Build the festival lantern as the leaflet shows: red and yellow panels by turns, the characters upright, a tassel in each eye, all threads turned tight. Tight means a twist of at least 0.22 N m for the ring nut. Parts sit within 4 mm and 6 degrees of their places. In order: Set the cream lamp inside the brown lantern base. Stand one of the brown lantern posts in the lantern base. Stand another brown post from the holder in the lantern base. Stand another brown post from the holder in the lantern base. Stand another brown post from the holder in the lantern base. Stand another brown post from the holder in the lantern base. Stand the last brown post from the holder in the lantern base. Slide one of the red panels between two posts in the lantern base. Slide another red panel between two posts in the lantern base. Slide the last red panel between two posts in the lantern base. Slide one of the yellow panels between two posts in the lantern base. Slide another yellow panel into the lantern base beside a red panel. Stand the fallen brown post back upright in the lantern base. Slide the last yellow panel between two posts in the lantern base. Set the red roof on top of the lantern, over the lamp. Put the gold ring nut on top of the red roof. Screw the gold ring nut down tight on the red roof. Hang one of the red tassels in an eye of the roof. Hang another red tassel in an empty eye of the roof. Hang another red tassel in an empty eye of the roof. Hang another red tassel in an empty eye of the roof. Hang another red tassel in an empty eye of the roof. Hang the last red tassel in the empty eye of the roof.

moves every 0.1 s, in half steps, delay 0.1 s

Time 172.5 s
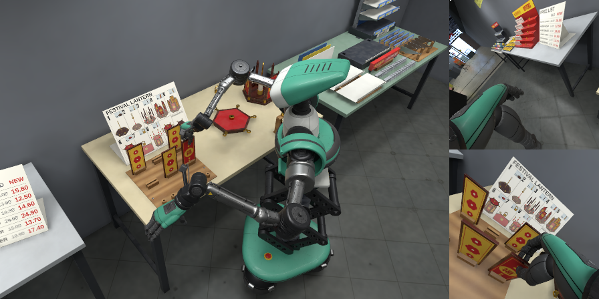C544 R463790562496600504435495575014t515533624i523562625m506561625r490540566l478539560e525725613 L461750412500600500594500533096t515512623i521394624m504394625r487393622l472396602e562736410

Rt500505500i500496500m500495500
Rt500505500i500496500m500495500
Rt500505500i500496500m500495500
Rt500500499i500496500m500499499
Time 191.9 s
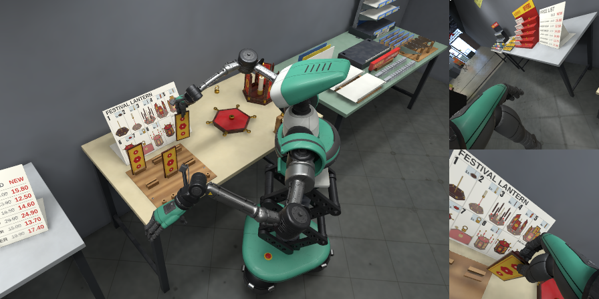C544 R456777600497600504447495585001t515537624i524554625m507553626r490542556l478542551e535720630 L461750413500600500594500533096t515512623i521394624m504394625r487393622l472396602e563736410

R569500590501524498500
R568502592501524498500
R565506595498526499500
R560504595498526499500
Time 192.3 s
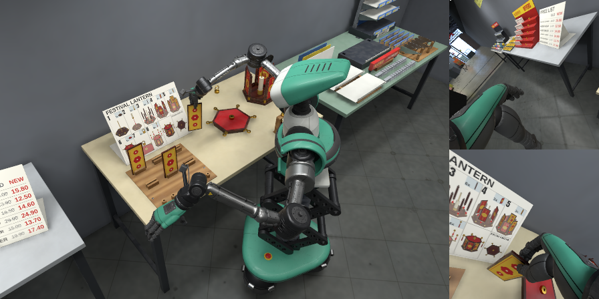C544 R471777619498600504463495593001t515537624i524554625m507553626r490542556l478542551e547719644 L461750412500600500594500533096t515512623i521394624m504394625r487393622l472396602e563736410

R556504597501524498500e561514545
R553504598501524498500e565510541
R550504598498524499500
R548504601498524499500
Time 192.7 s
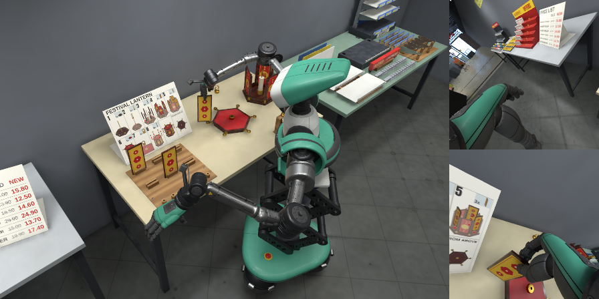C544 R482778640499600504480496598001t515537624i524554625m507553626r490542556l478542551e561722655 L461750412500600500594500533096t515512623i521394624m504394625r487393622l472396602e563735410

R546502603501524498500
R546504603501526498500
R548504601500526500500
R552502599500524500500
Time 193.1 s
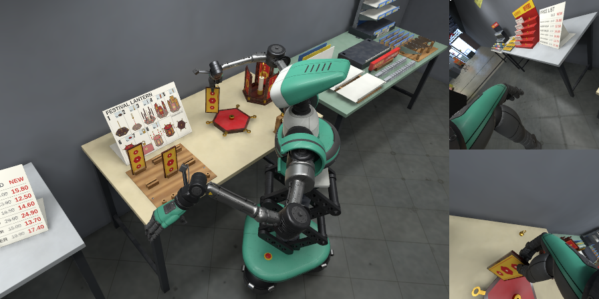C544 R493779661500600503498497600001t515537624i524554625m507553626r490542556l478542551e573728661 L461750412500600500594500533096t515512623i521394624m504394625r487393622l472396602e562736410

R556500597500524500500
R559498593500524500500
R568492584500524500500
R579482575501524498500
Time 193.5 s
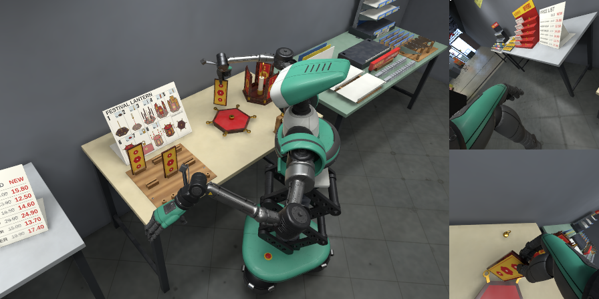C544 R505779682501600503516497599001t515537624i524554625m507553626r490542556l478542551e585734664 L461750412500600500594500533096t515512623i521394624m504394625r487393622l472396602e562736410

R588468556500524500500
R587460538500524500500
R562468521501518498500i499496499m498492496r500501500
R535480507501510498500
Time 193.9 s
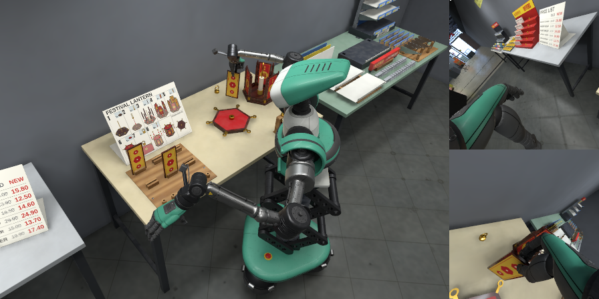C544 R524773692501600502533498594001t515537624i524554625m507553626r490542556l478542551e598740664 L461750413500600500594500533096t515512623i521394624m504394625r487393622l472396602e562736410

R520486503501506498500e513500500
R520486503500506500500e516488500 Le503498500
R522484502500506500500e517478498 Le500500500
R522486502e517478498 Le500504500
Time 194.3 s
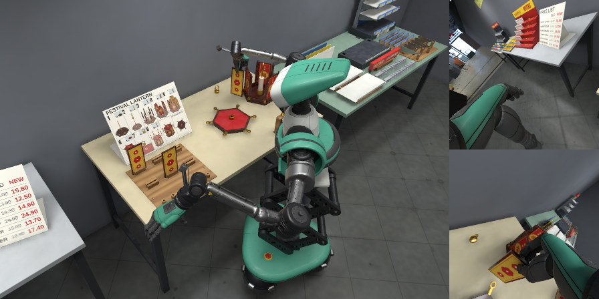C544 R528770693501600502538498593001t515537624i523555625m505552625r490543556l478542551e602740664 L461750412500600500594500533096t515512623i521394624m504394625r487393622l472396602e563735410

R519486502501504498500e515480497 Le500504500
R519486502500506500500e514484496
R519486502500506500500e514484496
R534474502500508500500t499511497i499495498e526470493
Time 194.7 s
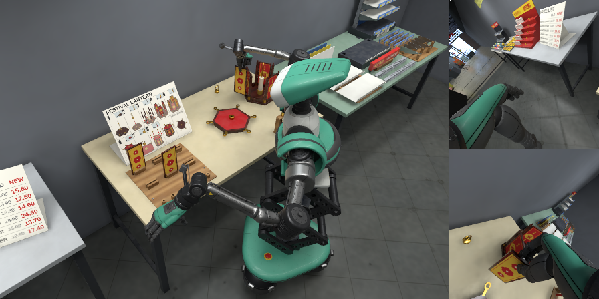C544 R533767694501600502541497591001t515537624i523555625m505552625r490543556l478542551e605736663 L461750412500600500594500533096t515512623i521394624m504394625r487393622l472396602e562736410

R556458501500514500500e542446485
R571444500500520500500e553434478
R578434498498522499500e552426470
R578424501498524499500e551426464
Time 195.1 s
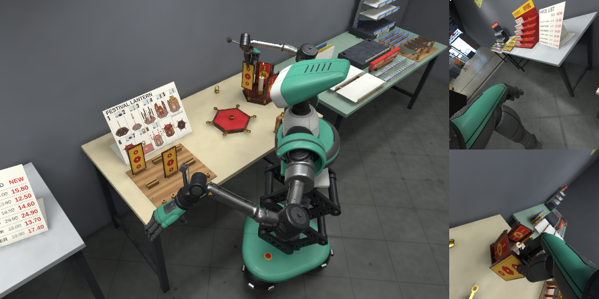C544 R545758694501600502551497586002t515536625i523554625m505552625r490543556l478542551e614726660 L461750413500600500594500533096t515512623i521394624m504394625r487393622l472396602e562737410

R575420511500524500500e545430459
R573422527500524500500e536434457
R571436548497524500500e525430456
R573450565497526500500e512428456
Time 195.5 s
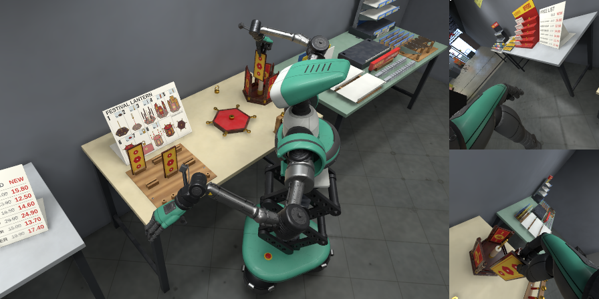C544 R561742697501600502565498576002t515536625i523554625m505552625r490543556l478542551e623711652 L461750412500600500594500533096t515512623i521394624m504394625r487393622l472396602e562737410

R577468573500526500500e505438458
R583482573501524498500e504466472
R587490571502524501500e507492488
R590500571502524501500e507504501 Le503494500
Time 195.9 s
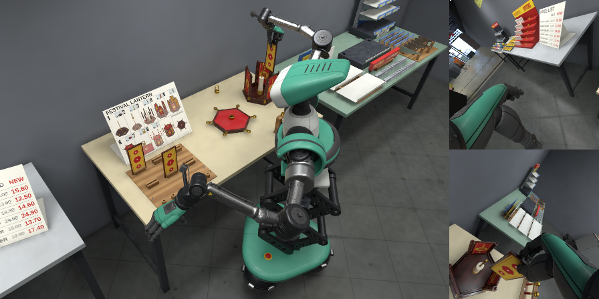C544 R575736710502600500576499565001t515536625i523554625m505552625r490543556l478542551e625699644 L461750412500600500594500533096t515512623i521394624m504394625r487393622l472396602e562737410

R586520568500526500500
R577544561500526500500
R559574544501524498500
R539598528501524498500
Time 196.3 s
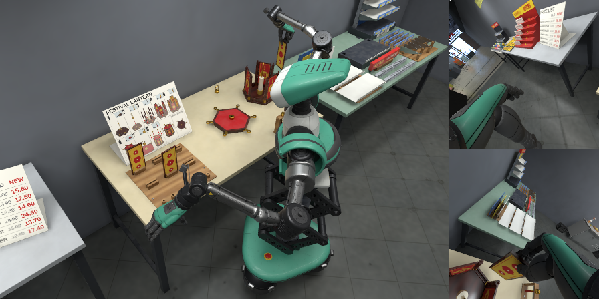C544 R593739724500600500587500549002t515536625i523554625m505552625r490543556l478542551e625701645 L461750412500600500594500533096t515512623i521394624m504394625r487393622l472396602e562736410

R522610517500524500500
R510612513500526500500
R504612511500526500500
R499606507500522500500
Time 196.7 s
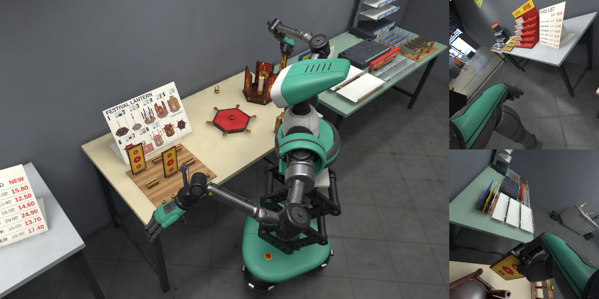C544 R599764729500600500595500531002t515536625i523554625m505552625r490543556l478542551e625708650 L461750412500600500594500533096t515512623i521394624m504394625r487393622l472396602e562736410

R484580500500514500500
R471550495500508500500
R474524495500504500500
R484508495
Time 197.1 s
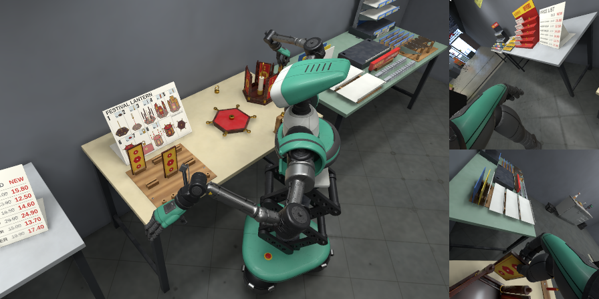C544 R596779729500600500598500522002t515536625i523554625m505552625r490543556l478542551e621715655 L461750413500600500594500533096t515512623i521394624m504394625r487393622l472396602e562736410

R494500498
Rt499512496i499496499
hold
hold
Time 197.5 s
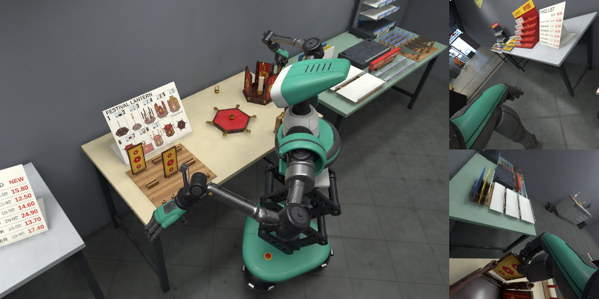C544 R594780729500600500598500521002t515537625i523554625m505552625r490543556l478542551e619715656 L461750412500600500594500533096t515512623i521394624m504394625r487393622l472396602e562736410

hold
R504504501504488508500
R509508502506476515500
R504506498504482514500
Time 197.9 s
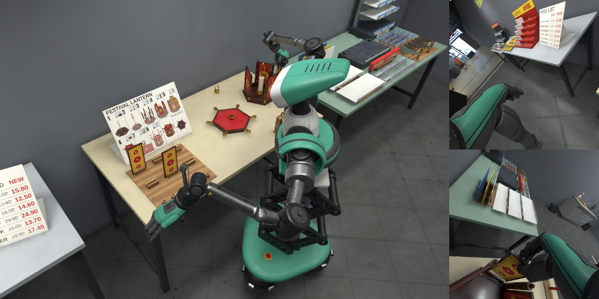C544 R595781729497600501596503527001t515537625i523554626m505552625r490543556l478542551e621715655 L461750413500600500594500533096t515512623i521394624m504394625r487393622l472396602e562736410

R492504494501492506500
R487504494
R487506497
R493506499
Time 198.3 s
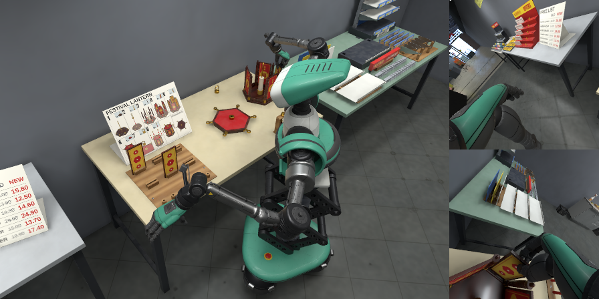C544 R593782728493600502594506533001t515537625i523554626m505552625r490543556l478542551e625714653 L461750412500600500594500533096t515512623i521394624m504394625r487393622l472396602e562736410

R497508500
R500508500
R500508500
hold
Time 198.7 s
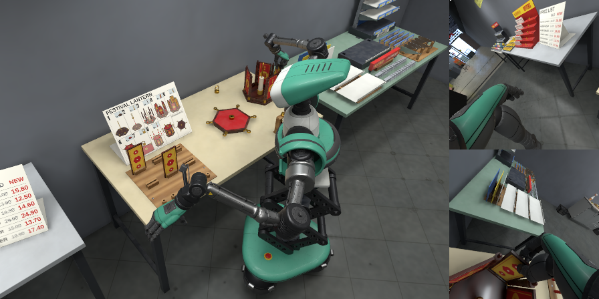C544 R592783728493600502594506533001t515537625i523554626m505552625r490543556l478542551e624714653 L461750412500600500594500533096t515512623i521394624m504394625r487393622l472396602e562736410

Rt498511496m500493496
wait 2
R501498498
R500492497500500500500
R500492497502500501500
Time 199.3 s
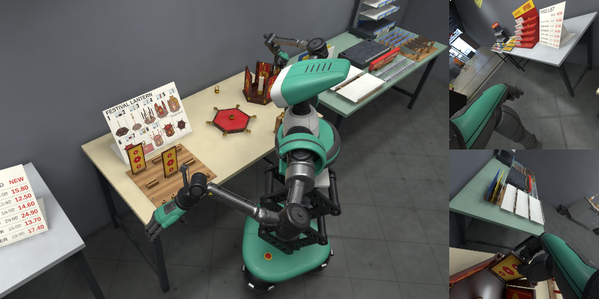C544 R592783728493600502594506533002t514536625i523554626m506552625r490543556l478542551e624714653 L461750412500600500594500533096t515512623i521394624m504394625r487393622l472396602e562736410

R501496498504500501500
R501502498504498501500
R501506498
R500508500500500500500
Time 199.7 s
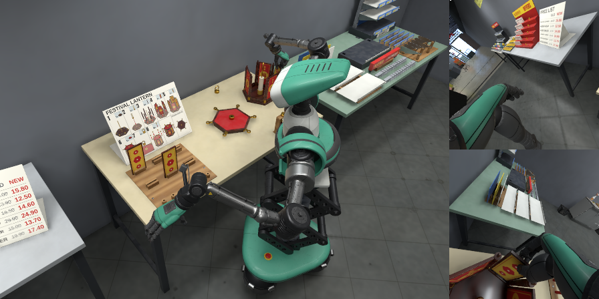C544 R592783728492600505594506534002t514536625i523554626m506552625r490543556l478542551e625713652 L461750412500600500594500533096t515512623i521394624m504394625r487393622l472396602e562736410

R500508500
R500508500
hold
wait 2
R498500499
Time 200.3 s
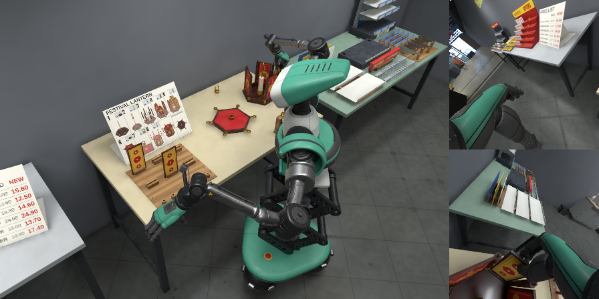C544 R593783728492600505594506533001t514536625i523554625m506552624r490543556l478542551e625714652 L461750412500600500594500533096t515512623i521394624m504394625r487393622l472396602e562736410

R498492499
R498492499
R498496499502502501500
R498502499
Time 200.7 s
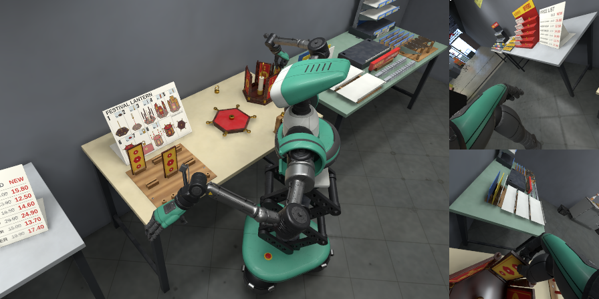C544 R592782728492600504594506533002t514536625i523554625m506552625r490543556l478542551e625713652 L461750413500600500594500533096t515512623i521394624m504394625r487393622l472396602e562736410

R500506500
R499510502
R499510502i500495498m500494497
hold
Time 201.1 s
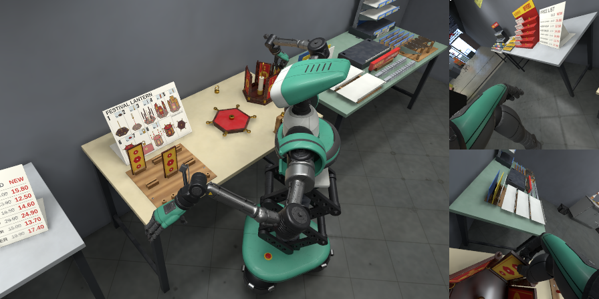C544 R592784728491600505594506533001t514536625i523554625m506552625r490543556l478542551e625714652 L461750412500600500594500533096t515512623i521394624m504394625r487393622l472396602e562736410

hold
hold
R499498502
R500496500
R501496498
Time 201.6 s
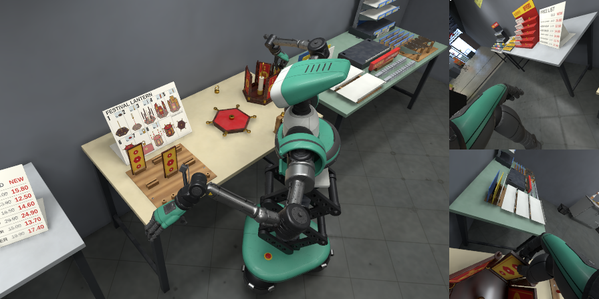C544 R592784728491599505594506533001t514536625i524553625m506552624r490543556l478542551e625714652 L461750412500600500594500533096t515512623i521394624m504394625r487393622l472396602e562736410

R501496496
R501498496498500499500
R501502498t500512496
R498504503498500499500
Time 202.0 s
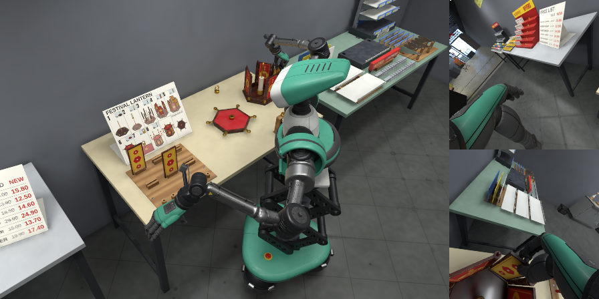C544 R592783727492600505594506533002t514536625i524553625m507552625r490543556l478542551e625713652 L461750412500600500594500533096t515512623i521394624m504394625r487393622l472396602e562736410

R495506506498500496500
R491506508498500493500
R485506509498500493500
R481510505499500492500
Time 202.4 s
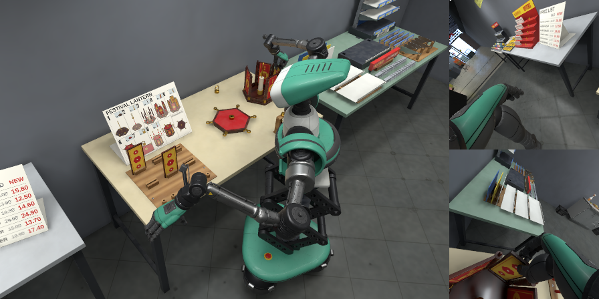C544 R592784728495600503595504532001t514536625i524553625m507552625r490543556l478542551e623714654 L461750412500600500594500533096t515512623i521394624m504394625r487393622l472396602e562736410

R483512502500500490500
R489510501t502512496m499495498
hold
R501502498501500498500
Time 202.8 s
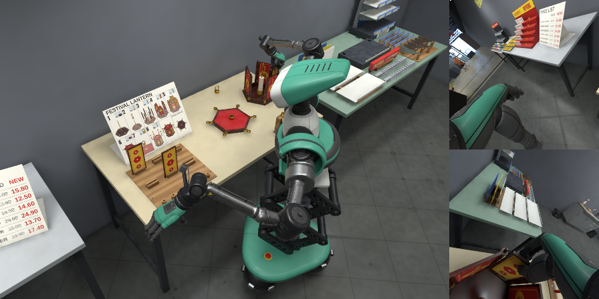C544 R589785729500600503595499532001t513536624i524553625m506552625r490543556l478542551e619716656 L461750412500600500594500533096t515512623i521394624m504394625r487393622l472396602e562736410

hold
R500502500500500500500
hold
R506494502500500503500
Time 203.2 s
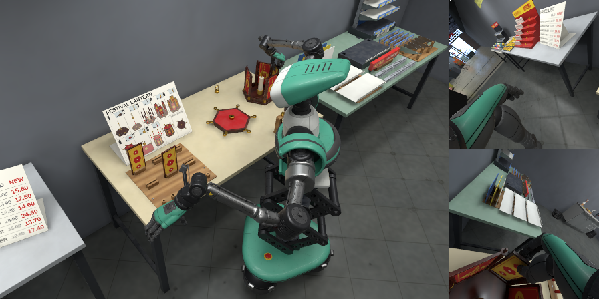C544 R589785728501600504595498532002t513536624i524553625m506552625r490543556l478542551e619716656 L461750412500600500594500533096t515512623i521394624m504394625r487393622l472396602e562736410

R516486502501500506500
R526486503499500507500t503512497i498495498m500494497
R532488502500500510500
R526494503501500508500
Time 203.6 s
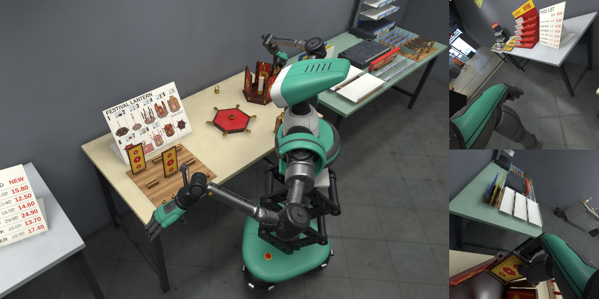C544 R592783729496600504595502532002t514536625i523553625m506552625r490543556l478542551e622714654 L461750412500600500594500533096t515512623i521394624m504394625r487393622l472396602e562736410

R517496501
hold
hold
hold
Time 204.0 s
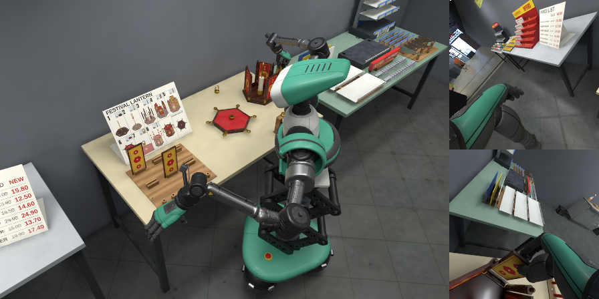C544 R595782729494600504595505532002t514536625i523553625m507552625r490543556l478542551e625713652 L461750412500600500594500533096t515512623i521394624m504394625r487393622l472396602e562736410

hold
hold
R500500500496504502500t503513496
R497502500495506503500
R491502498496504502500
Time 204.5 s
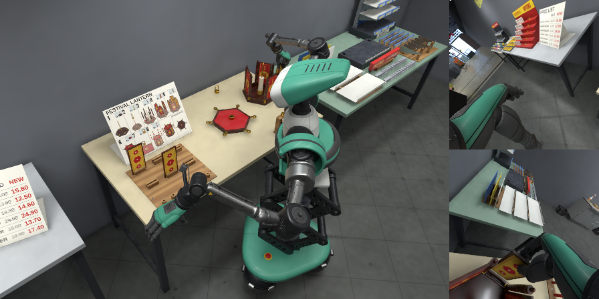C544 R595782729493600503595505531002t514536625i523553625m507552625r490543556l478542551e625713652 L461750412500600500594500533096t515512623i521394624m504394625r487393622l472396602e562736410

R487504497
R487504497
R488504499
R493506499
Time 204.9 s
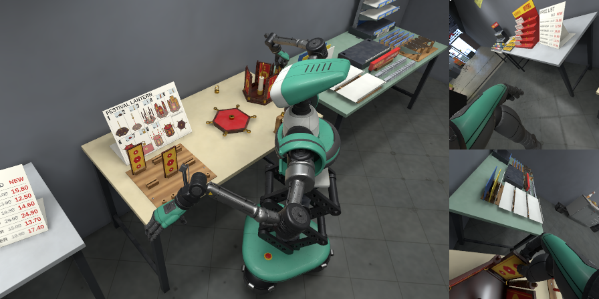C544 R593783728492600502595507529002t514536625i523554625m507552625r490543556l478542551e623715654 L461750412500600500594500533096t515512623i521394624m504394625r487393622l472396602e562736410

R497508500
R500508500
R500508500
hold
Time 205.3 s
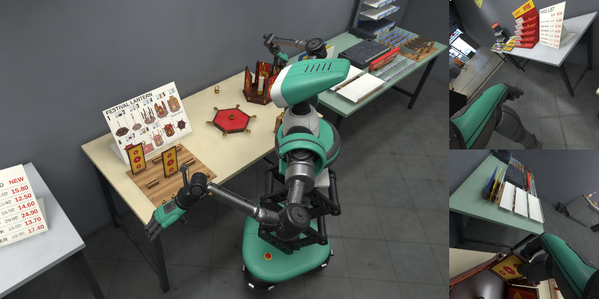C544 R592785728493600502595507530002t514536625i523554625m507552625r490543556l478542551e623715654 L461750412500600500594500533096t515512623i521394624m504394625r487393622l472396602e562736410

Rt504512496
hold
hold
R502498501
R502494501
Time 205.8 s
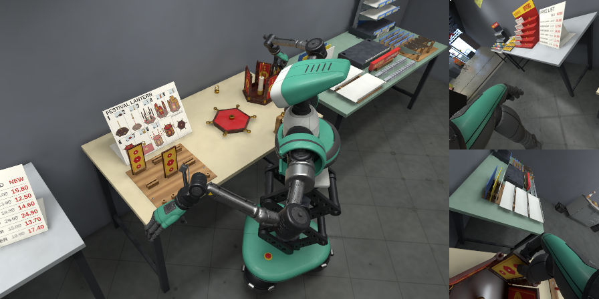C544 R592785728492600502595507530002t515536625i523553625m507552625r490543556l478542551e623715654 L461750412500600500594500533096t515512623i521394624m504394625r487393622l472396602e562736410

R501494498
R501496496499500502500
R501500496497500500500
R501502498
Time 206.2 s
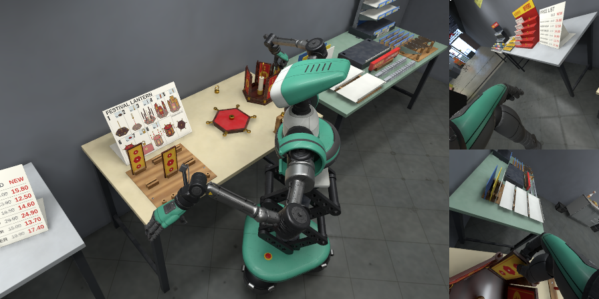C544 R592784728492600501595508530002t515536625i523554625m507552625r490543556l478542551e623715654 L461750412500600500594500533096t515512623i521394624m504394625r487393622l472396602e562736410

R498504503498500499500
R495506506498500496500
R489508507498498493500
R487508507496498492500
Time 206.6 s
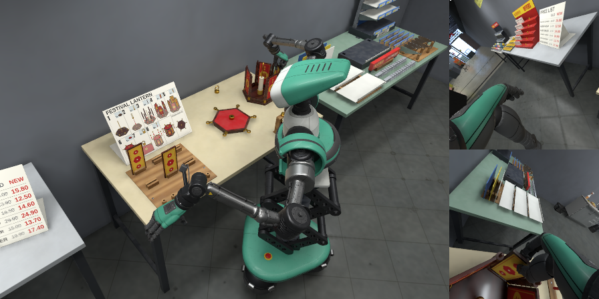C544 R592785729494600500595506529001t516536625i523554625m507552625r490543556l478542551e622716655 L461750412500600500594500533096t515512623i521394624m504394625r487393622l472396602e562736410

R485508503499500492500
R483510499502500491500
R488508499502500494500
R494508498
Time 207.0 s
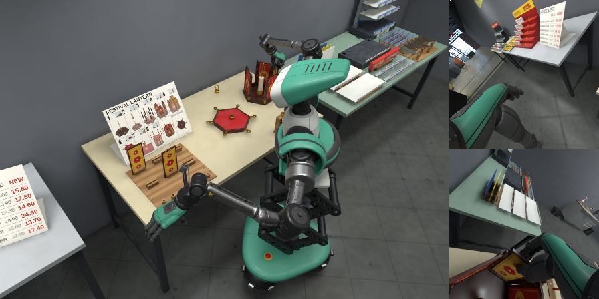C544 R589786729500600500595500530001t517537625i523554625m507552625r490543556l478542551e618717657 L461750412500600500594500533096t515512623i521394624m504394625r487393622l472396602e562736410

Rt499512496i499495498
hold
hold
R507496501
R514488501499500504500t498511496
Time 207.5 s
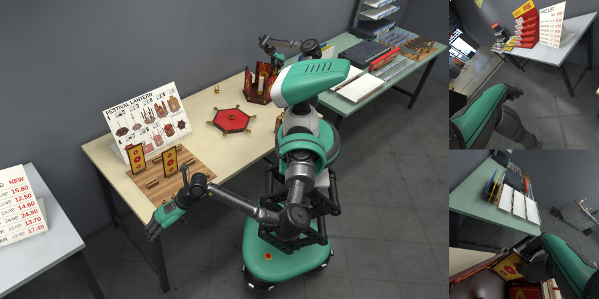C544 R589786729500600500596500529001t517537625i523554625m507552625r490543556l478542551e617718657 L461750412500600500594500533096t515512623i521394624m504394625r487393622l472396602e562736410

R526486503499500507500
R532488502500500510500
R526492503501500508500
R516494502501500506500
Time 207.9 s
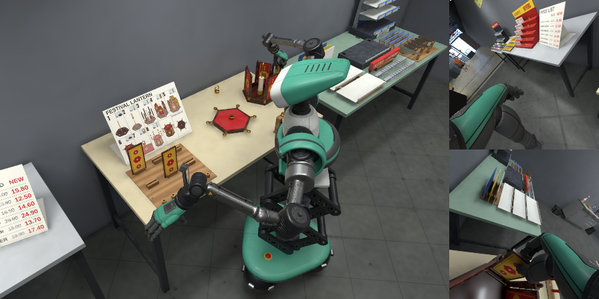C544 R593784729496600499595504530001t517536624i523554625m507552625r490543556l478542551e621716655 L461750413500600500594500533096t515512623i521394624m504394625r487393622l472396602e562736410

R506498502
hold
hold
Rt497512496
